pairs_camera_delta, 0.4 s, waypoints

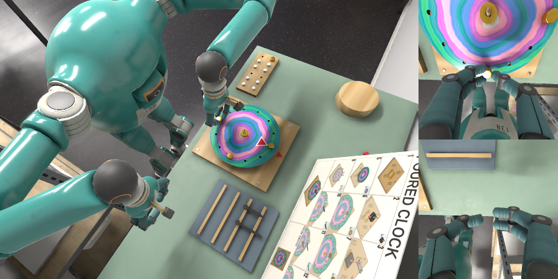R -132 168 626, 11 42 90, -46 83 -33, 15, tips 0 -16 129, 12 15 130, -12 16 130. L 29 -68 775, 10 42 90, -54 79 -30, 8, tips 0 14 145, 12 -11 147, -12 -11 146. Base. Camera 1594, -10 -42 -90

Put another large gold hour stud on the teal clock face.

R: position x=+0 y=+0 z=+0 grip=+1 thumb thumb_x=+0 thumb_y=+0 thumb_z=+0 index index_x=+0 index_y=+0 index_z=+0 middle middle_x=+0 middle_y=+0 middle_z=+0 | L: position x=+3 y=+4 z=+10 rotation rx=+0.0 ry=+0.0 rz=-0.1 grip=-8 thumb thumb_x=+0 thumb_y=-7 thumb_z=-3 index index_x=+0 index_y=+7 index_z=-2 middle middle_x=+0 middle_y=+5 middle_z=-2
